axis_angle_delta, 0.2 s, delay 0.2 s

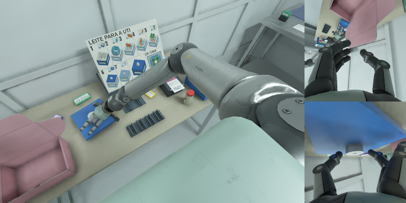R 632 19 56, 47 52 -72, -70 71 6, 65, tips 0 -43 145, 23 101 131, 0 41 146, -23 103 129. L 460 444 412, 44 -56 -70, 79 62 0, 24, tips 0 21 145, 23 -20 147, 0 -20 147, -23 -20 147. Base. Camera 116 -35 785, 48 -30 -82, -53 -85 0

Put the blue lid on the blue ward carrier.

right position: 0.6 0.6 -0.8; rotation: -0.05 -0.82 -0.57 0.1; gripper: 6.5; thumb: 0.0 0.1 0.0; index: 0.0 0.2 -0.2; middle: 0.0 0.0 0.0; ring: 0.0 0.0 0.0
left position: 0.0 0.0 0.0; rotation: 0.94 0.27 -0.20 0.1; gripper: 2.3; thumb: 0.0 0.0 0.0; index: 0.0 0.0 0.0; middle: 0.0 0.0 0.0; ring: 0.0 0.0 0.0
base: 0.0 0.0 0.0
